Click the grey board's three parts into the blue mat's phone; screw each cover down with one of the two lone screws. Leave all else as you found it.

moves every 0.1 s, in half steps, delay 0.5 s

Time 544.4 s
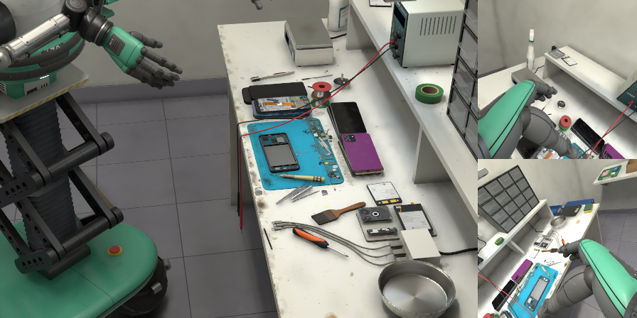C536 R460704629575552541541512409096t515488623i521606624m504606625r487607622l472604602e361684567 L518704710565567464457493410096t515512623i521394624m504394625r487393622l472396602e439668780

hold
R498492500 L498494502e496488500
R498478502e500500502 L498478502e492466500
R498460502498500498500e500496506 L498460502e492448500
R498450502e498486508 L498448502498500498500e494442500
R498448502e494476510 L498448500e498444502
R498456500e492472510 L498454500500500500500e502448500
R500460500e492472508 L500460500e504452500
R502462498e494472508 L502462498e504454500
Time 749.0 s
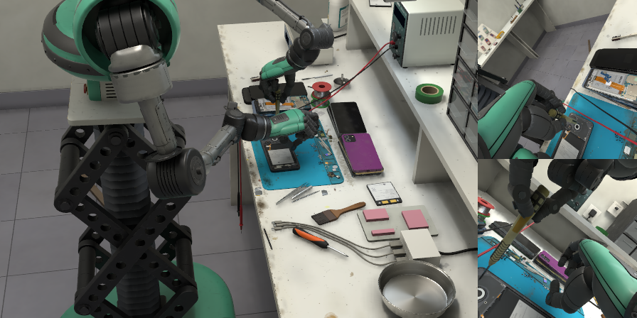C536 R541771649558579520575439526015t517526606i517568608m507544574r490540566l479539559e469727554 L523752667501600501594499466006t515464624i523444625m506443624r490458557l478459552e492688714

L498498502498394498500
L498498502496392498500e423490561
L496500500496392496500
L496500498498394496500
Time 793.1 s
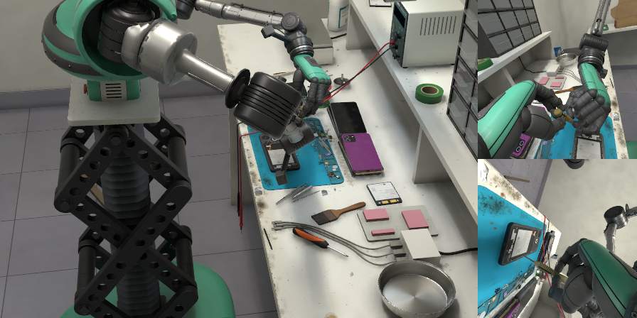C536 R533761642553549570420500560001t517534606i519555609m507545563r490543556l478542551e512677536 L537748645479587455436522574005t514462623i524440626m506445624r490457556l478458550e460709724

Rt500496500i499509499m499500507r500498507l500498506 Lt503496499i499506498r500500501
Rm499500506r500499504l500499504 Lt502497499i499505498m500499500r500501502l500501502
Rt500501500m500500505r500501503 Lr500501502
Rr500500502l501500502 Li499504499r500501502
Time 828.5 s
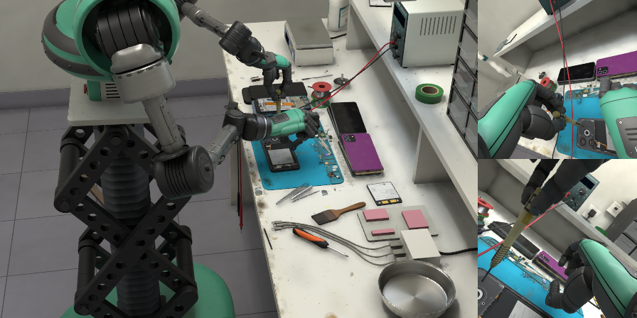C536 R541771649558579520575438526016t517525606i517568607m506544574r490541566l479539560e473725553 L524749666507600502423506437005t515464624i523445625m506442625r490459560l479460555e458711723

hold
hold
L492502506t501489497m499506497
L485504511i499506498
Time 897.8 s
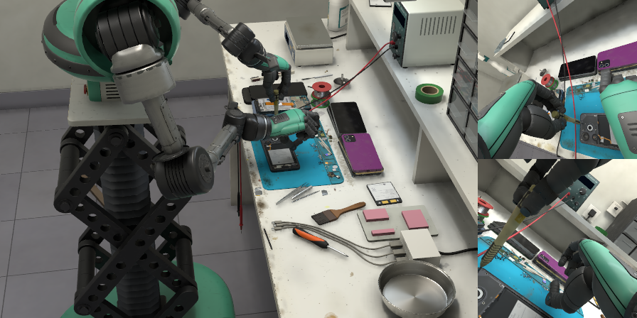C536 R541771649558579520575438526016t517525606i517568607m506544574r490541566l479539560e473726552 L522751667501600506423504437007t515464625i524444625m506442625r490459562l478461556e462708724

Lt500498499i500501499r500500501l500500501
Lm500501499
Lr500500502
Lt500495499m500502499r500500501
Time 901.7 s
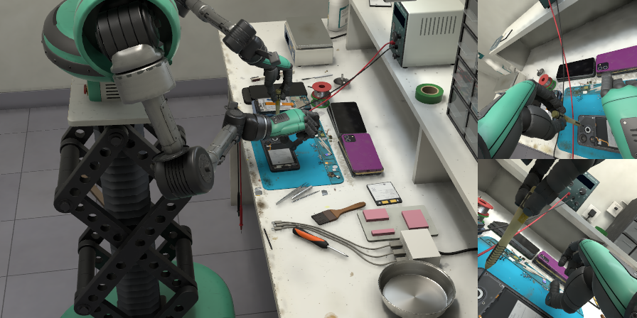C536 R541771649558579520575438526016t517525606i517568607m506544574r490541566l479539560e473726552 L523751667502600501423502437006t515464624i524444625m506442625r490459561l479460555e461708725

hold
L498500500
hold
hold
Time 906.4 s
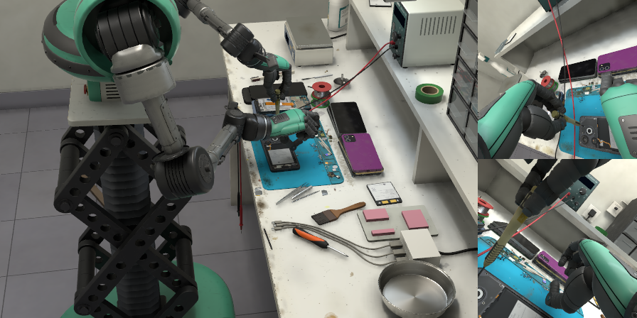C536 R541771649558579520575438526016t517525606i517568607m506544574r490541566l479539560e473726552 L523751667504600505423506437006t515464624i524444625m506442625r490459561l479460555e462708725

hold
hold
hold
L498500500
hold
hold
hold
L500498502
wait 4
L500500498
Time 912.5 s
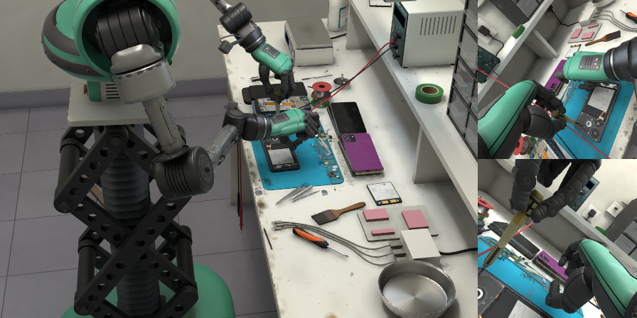C536 R541771649558579520575438526016t517525606i517568607m506544574r490541566l479539560e473726552 L523752667507600499410506543005t515464624i523445625m506443625r490457556l478459552e449683745

L502504504500580502500
L504504504500586502500
L506502500500590502500
L502502498500590502500
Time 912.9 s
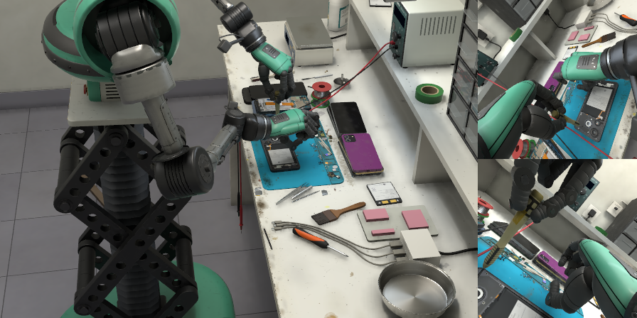C536 R541771649558579520575438526016t517525606i517568607m506544574r490541566l479539560e473726552 L522752667506600499416506554005t515464624i523445625m506443625r490457556l478459552e450680746

L500502498498586502500t500494498l500500501
L500502498498570502500i499503498m500502499r500501500
L500502498500550502500r500501501
L500502500502528502500t501493498
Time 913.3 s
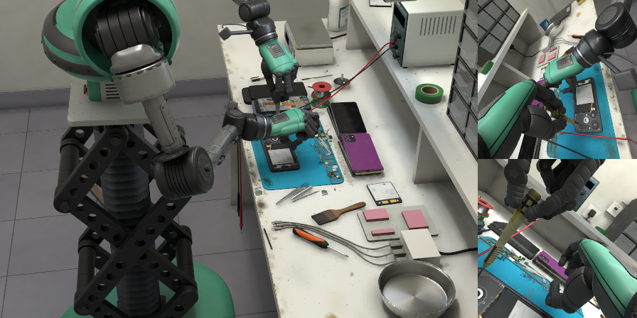C536 R541771649558579520575438526016t517525606i517568607m506544574r490541566l479539560e473726552 L523752668504600497460505591005t515464624i523445625m506443625r490457557l478459552e456678745

Lt501491498i499505499m500504499
L500500500500502500500t501490497i499506498r500499499l501500499
Lr500499498
Lt501491497
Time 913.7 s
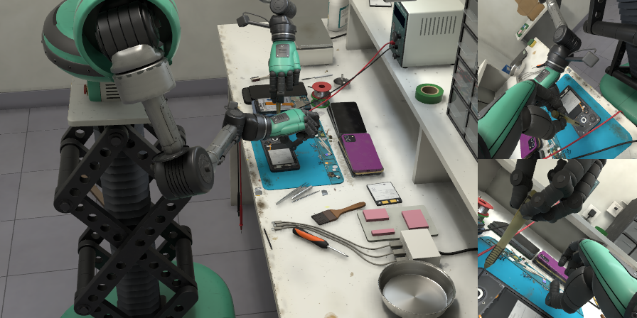C536 R541771649558579520575438526016t517525606i517568607m506544574r490541566l479539560e473726552 L523752668501600494514506599006t515464624i523445625m506443625r490458558l478459552e466682740

L500498500t501493498i499504499m500503499
L500494500t501494498
L498490498500492500500t500496499i499503499m500502499r500500501
L498492498500470500500r500501502l500500501
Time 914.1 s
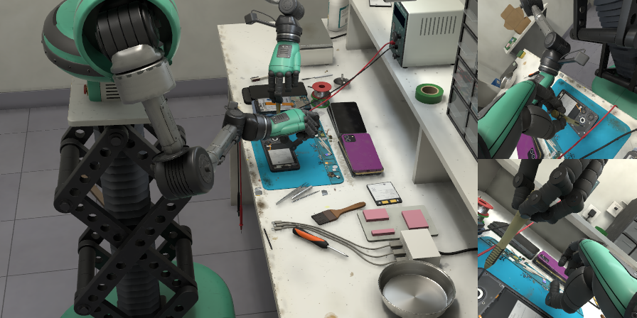C536 R541771649558579520575438526016t517525606i517568607m506544574r490541566l479539560e473726552 L523752668501600494522505597005t515464624i523445625m506442625r490458558l478459552e467683740

L498496500500446500500l500501502
L496498498500428502500i500502499r500501502l500501502
L496498498500418502500
L496498498500418500500r500500501l500500501
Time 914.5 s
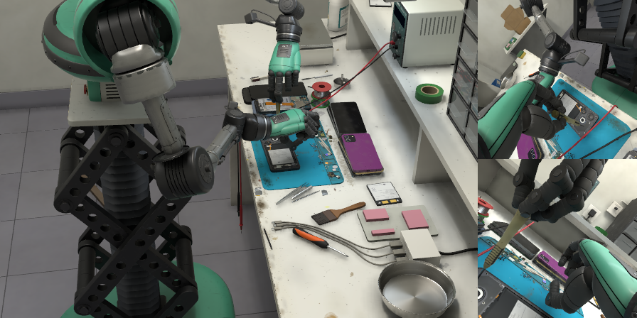C536 R541771649558579520575438526016t517525606i517568607m506544574r490541566l479539560e473726552 L523751668501600494522505598006t515464624i523444625m506442625r490457557l479459552e466682740

L496498496500422500500
L498498494498426500500e466514504
L500498494500424500500e464542494
L500500496500416500500e469562485
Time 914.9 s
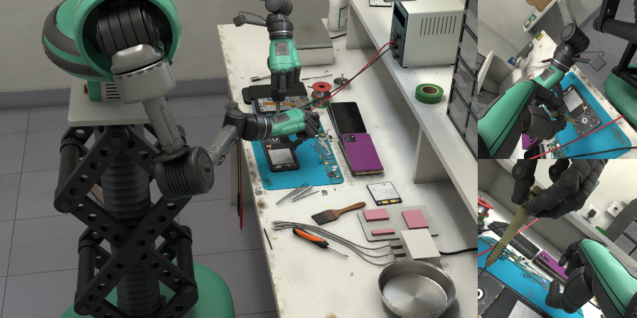C536 R541771649558579520575438526016t517525606i517568607m506544574r490541566l479539560e473726552 L523751668502600496479505598006t515465625i524444625m506442625r490458559l478460553e457679745

L502500498500408498500
L504502500502400498500
L506500498502392500500
L506502498502388500500
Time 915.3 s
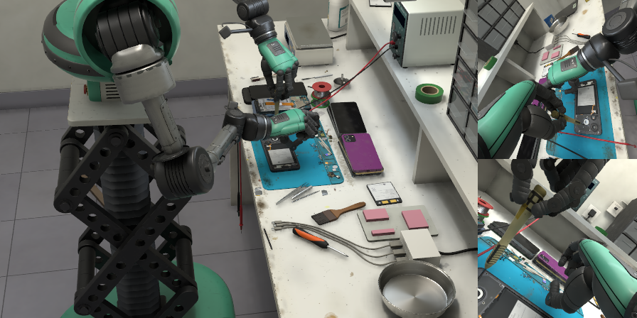C536 R541771649558579520575438526016t517525606i517568607m506544574r490541566l479539560e473726552 L522750667503600497430504571006t515465624i524444625m506442625r490458560l478460554e449681746

L504504500502394500500
L502504500502412500500
L500504500502438502500
L498502500502468502500
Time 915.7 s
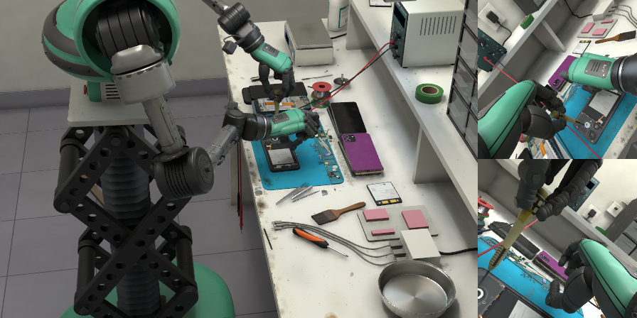C536 R541771649558579520575438526016t517525606i517568607m506544574r490541566l479539560e473726552 L523750666504600500401504510006t515465624i524444625m506442625r490458560l478460554e449698738

hold
L500502500502498502500
L500500500
hold
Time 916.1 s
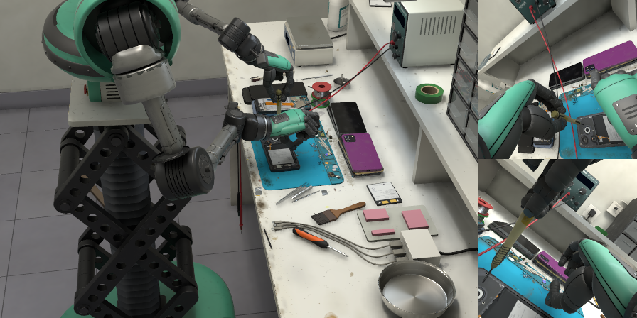C536 R541771649558579520575438526016t517525606i517568607m506544574r490541566l479539560e473726552 L524751666504600502417504444006t515465624i524444625m506442625r490458560l478460554e454714721

L498500502
L496502508
L493502512t502495499m500502500r500500501l501500501
hold
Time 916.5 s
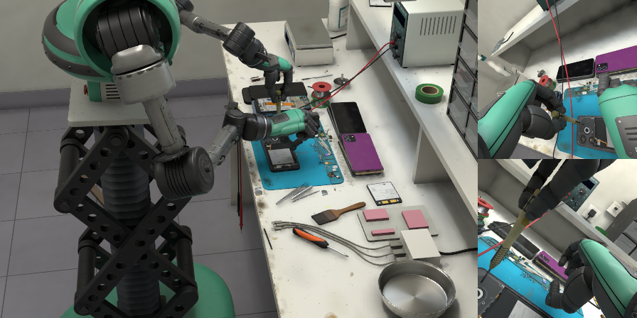C536 R541771649558579520575438526016t517525606i517568607m506544574r490541566l479539560e473726552 L524751666503600503423504437006t515465624i524444625m506442625r490458560l478460554e455716719

hold
hold
hold
hold
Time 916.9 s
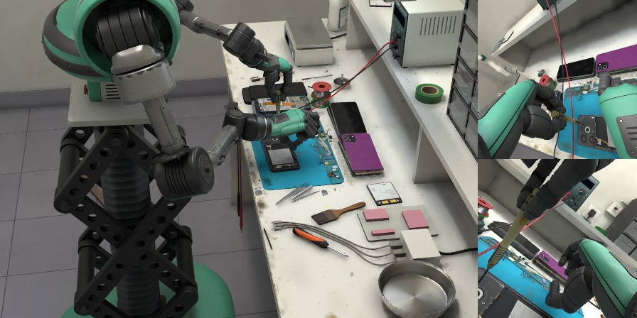C536 R541771649558579520575438526016t517525606i517568607m506544574r490541566l479539560e473726552 L523752667502600503423504437006t515464624i524444625m506442625r490458560l478460554e454715721

hold
L502500496506500504500
L504498494512500507500t500496499m500502499
L504498494510500504500
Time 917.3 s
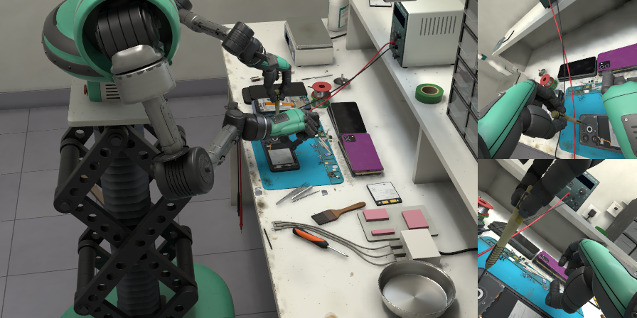C536 R541771649558579520575438526016t517525606i517568607m506544574r490541566l479539560e473726552 L523752668502600503423504437006t516464625i524444625m506442626r490458561l479460555e454715721

L502498498504500502500
L498500500
hold
hold
hold
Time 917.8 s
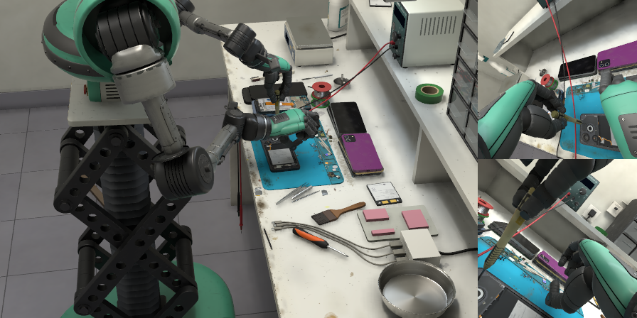C536 R541771649558579520575438526016t517525606i517568607m506544574r490541566l479539560e473726552 L523751667500600508423505437006t516464625i524444625m506442626r490458561l479460555e457716718

hold
hold
hold
Lt499495498
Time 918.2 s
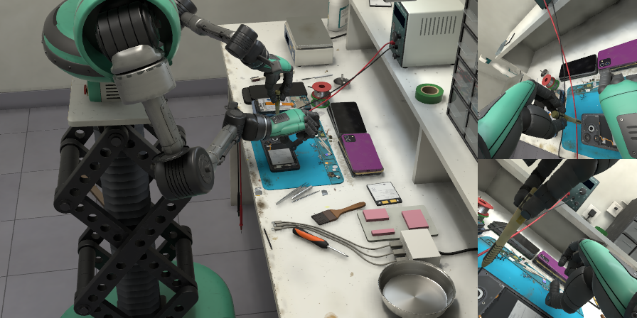C536 R541771649558579520575438526016t517525606i517568607m506544574r490541566l479539560e473726552 L523751667499600509423505437006t516464625i524444625m506442625r490458561l479460555e457716718

L502500500
hold
hold
hold
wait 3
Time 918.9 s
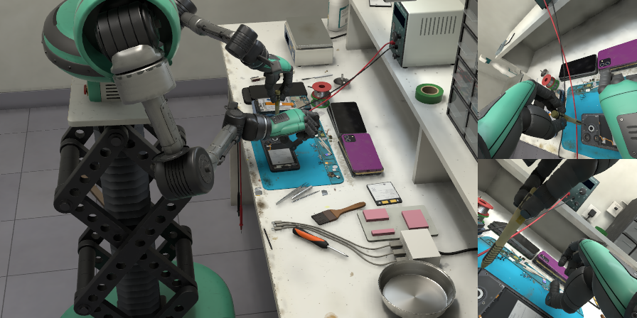C536 R541771649558579520575438526016t517525606i517568607m506544574r490541566l479539560e473726552 L523752667499600509423505437006t515464624i524444625m506442626r490458561l479460555e457716718

L502498502
L506498502
hold
L502500500
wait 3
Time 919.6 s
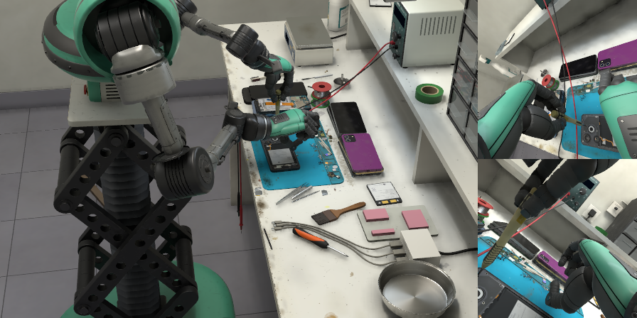C536 R541771649558579520575438526016t517525606i517568607m506544574r490541566l479539560e473726552 L524751667499600509423505437006t515464624i524444625m506442626r490458561l479460555e457716718

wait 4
Lt501496499m500503498
hold
hold
hold
L502500500
hold
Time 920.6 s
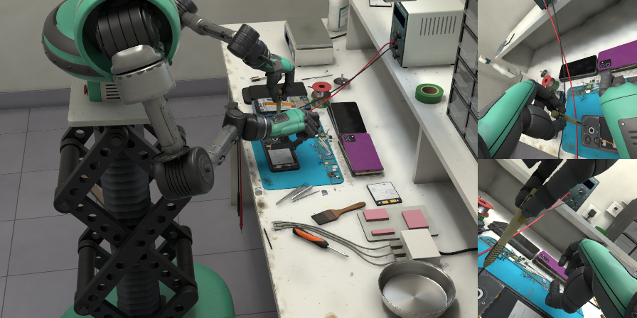C536 R541771649558579520575438526016t517525606i517568607m506544574r490541566l479539560e473726552 L524752667499600509423505437006t515464624i524444625m507442625r490458561l479460555e457716718

hold
hold
hold
hold
